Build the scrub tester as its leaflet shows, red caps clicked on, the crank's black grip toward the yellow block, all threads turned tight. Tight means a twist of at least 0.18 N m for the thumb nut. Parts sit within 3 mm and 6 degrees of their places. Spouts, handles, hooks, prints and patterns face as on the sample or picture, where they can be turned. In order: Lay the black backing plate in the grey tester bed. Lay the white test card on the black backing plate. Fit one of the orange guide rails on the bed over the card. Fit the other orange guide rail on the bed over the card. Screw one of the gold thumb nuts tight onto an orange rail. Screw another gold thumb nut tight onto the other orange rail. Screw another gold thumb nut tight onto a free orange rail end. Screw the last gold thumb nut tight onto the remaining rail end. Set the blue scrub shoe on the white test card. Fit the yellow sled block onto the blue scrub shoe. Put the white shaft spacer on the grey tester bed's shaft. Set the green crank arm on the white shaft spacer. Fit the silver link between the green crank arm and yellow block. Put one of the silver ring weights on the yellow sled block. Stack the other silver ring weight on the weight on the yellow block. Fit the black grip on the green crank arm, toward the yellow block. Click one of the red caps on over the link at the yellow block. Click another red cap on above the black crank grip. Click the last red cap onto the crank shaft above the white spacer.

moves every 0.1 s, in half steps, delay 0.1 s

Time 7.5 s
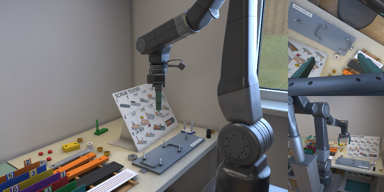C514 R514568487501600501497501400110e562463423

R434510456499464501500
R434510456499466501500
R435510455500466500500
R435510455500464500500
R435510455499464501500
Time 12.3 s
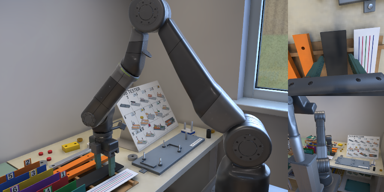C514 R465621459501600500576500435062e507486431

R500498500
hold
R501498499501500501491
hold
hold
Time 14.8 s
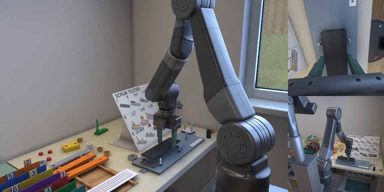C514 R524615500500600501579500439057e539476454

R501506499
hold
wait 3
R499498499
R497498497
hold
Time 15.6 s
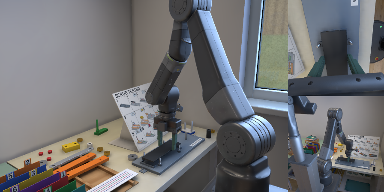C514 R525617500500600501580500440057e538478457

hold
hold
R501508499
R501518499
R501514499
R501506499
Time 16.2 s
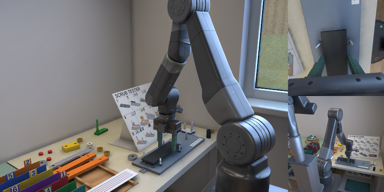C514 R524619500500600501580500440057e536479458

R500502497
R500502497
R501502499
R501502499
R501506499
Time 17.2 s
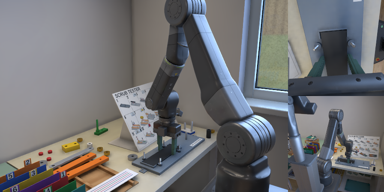C514 R524622500500600501580500440057e534481461

R500500500500500500507
hold
hold
hold
hold
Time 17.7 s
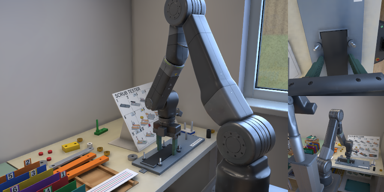C514 R524623500500600500580500440064e534481461

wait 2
R499478496
R494456492
R479442473500502500500
R462442453500502500503
R449452435500502500500
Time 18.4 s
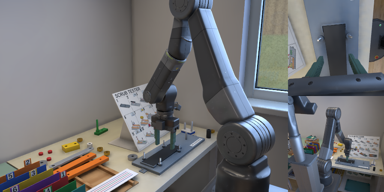C514 R521613496500600501579500439064e538476454

R439468425
R434482422499502501500
R434490419
R432494418499502501500
R432498418
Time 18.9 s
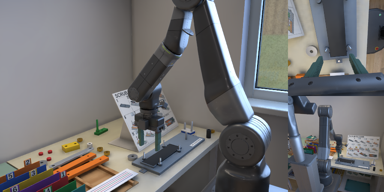C514 R504607476500600501578500438067e537471437

R431502419500502500500
R432504421500504500500
R435504424
R439506428
R451512442499502501500
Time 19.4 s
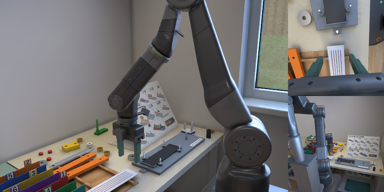C514 R486607454501600501577500436067e529472426

R466516460
R483510480
hold
hold
hold
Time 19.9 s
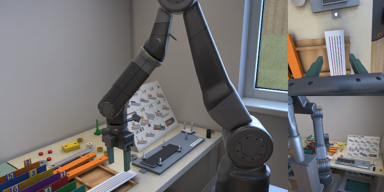C514 R479610447500600501576500435067e524474422

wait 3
R501500501
hold
hold
R503498500
hold
R501508499499500501497
R500522497499500501496
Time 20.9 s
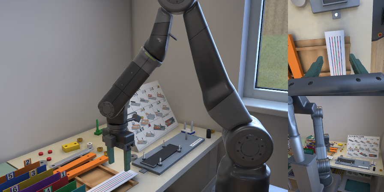C514 R479610447500600501576500435067e524474422

R500536497
R499546499
R500544500
R501532499500500500497
R503518500
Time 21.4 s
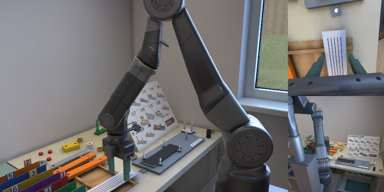C514 R479620447500600500576500435063e515479424

R503508500
hold
hold
R501498499500500500497
R500498500500500500496
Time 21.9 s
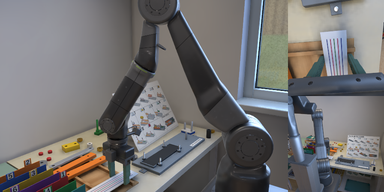C514 R479622447500600500576500435060e513481424

R501498501
hold
hold
hold
R503482500
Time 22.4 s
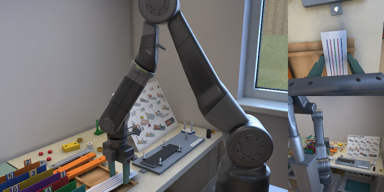C514 R479622447500600500576500435057e513480424

R507464504
R523458525
R541462547500498500500
R554466562
R562470571500498500500
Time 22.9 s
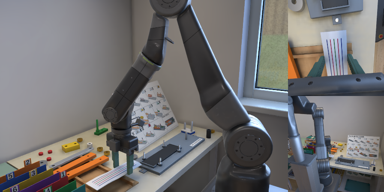C514 R483614452500600500577500436057e522476426

R566476575
R566478575501498499500
R566480575501498499500
R566484575
R568488576501498499500
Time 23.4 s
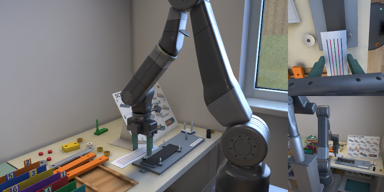C514 R501608472500600500578500437057e534471435

R566494578
R565504576500498500500
R564516572500498500500
R554534562501498499500
R542550548
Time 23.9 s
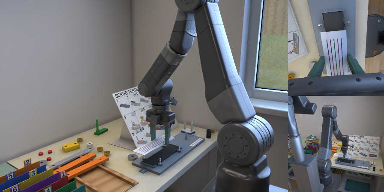C514 R518608493499600499579500438057e541472446

R524554530
R510544513503498500500
R504524501
R501506499500500500500
hold
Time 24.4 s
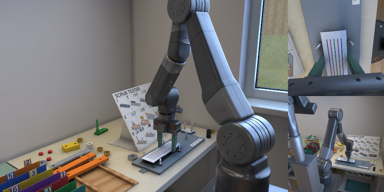C514 R524619500500600500580500440057e537479458

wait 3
R500500497
hold
R500498497
R500498497
hold
hold
R501504499
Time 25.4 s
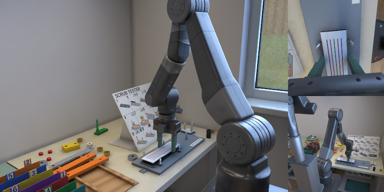C514 R524619500500600500580500439057e536479459

R503506497
R501506496
R500504497
R500504500
R500502500
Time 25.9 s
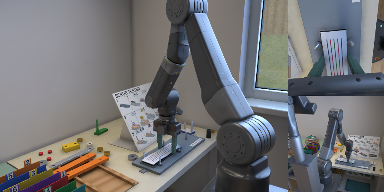C514 R524621500500600500580500439057e536480459

R501502499
R501502499
R501502499
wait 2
R501502499500500500507
hold
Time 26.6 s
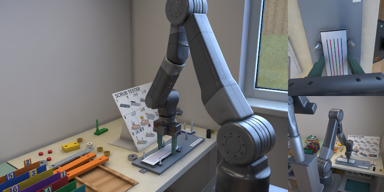C514 R524621500500600500580500439057e535480460

hold
hold
hold
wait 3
R499498499
R497498500
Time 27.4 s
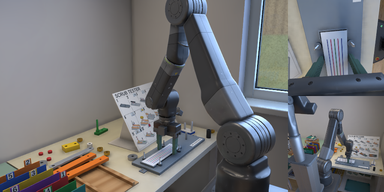C514 R524622500500600500580500439064e535480460

R496498501
hold
hold
hold
R497476497
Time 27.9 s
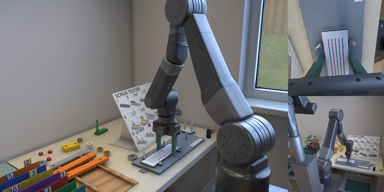C514 R524622500500600500580500439064e535480460

R489454494
R466442483500502500500
R441444472500502500479
R419458462
R408472456500502500500
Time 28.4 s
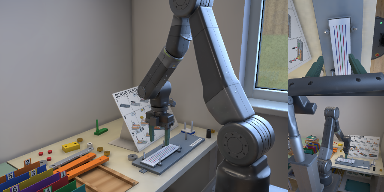C514 R514609496500600500579500439064e537475450

R404482455
R404488455500502500500
R402496453
R402498453499502501500
R402498456
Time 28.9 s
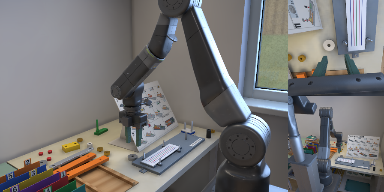C514 R487606484501600500578500437043e528476441

R404498455500502503500
R404500455
R404502455500502500500
R407504457
R414506459499502501500
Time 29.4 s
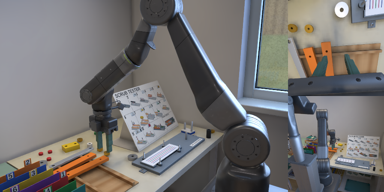C514 R460606471501600500577500436043e515481435

R432510466
R452512477
R476508490
hold
R503498500
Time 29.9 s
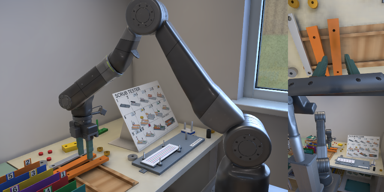C514 R446609465501600500576499435043e505487432

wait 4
R504498501
hold
hold
hold
R501514499
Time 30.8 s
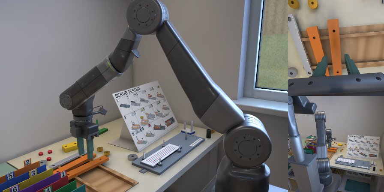C514 R446609465500600500576500435043e506487432

R500532500
R500544500
R503546500
R503538500
R503526500
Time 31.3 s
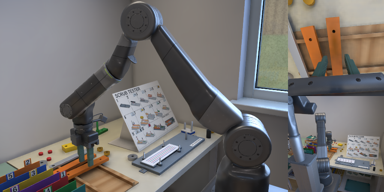C514 R446618465500600500576500435043e501491433

hold
hold
R501498499
R501500499500500500482
hold
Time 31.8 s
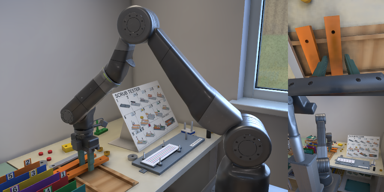C514 R446621465500600500576500435043e499493434

hold
hold
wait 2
R501498501501500501492
hold
hold
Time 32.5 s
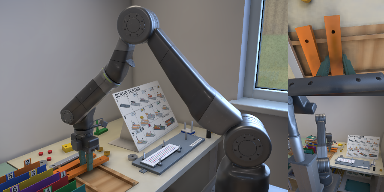C514 R446621465500600500576500435030e499493434

R504478501
R514460506
R542456520
R569464535500498500500
R586470547
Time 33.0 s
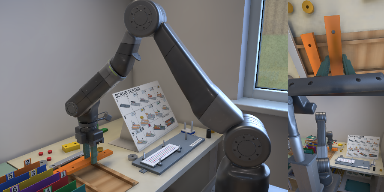C514 R452614468500600500576500436030e504489434

R595476550500498500500
R599482551
R600484552500498500500
R600486552
R600488550500498500500
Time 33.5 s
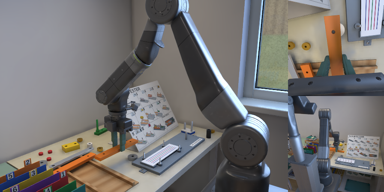C514 R478609482499600500578501437030e519480440

R599492551501496499500
R599494551
R593500548
R586506544500498500500
R565516534
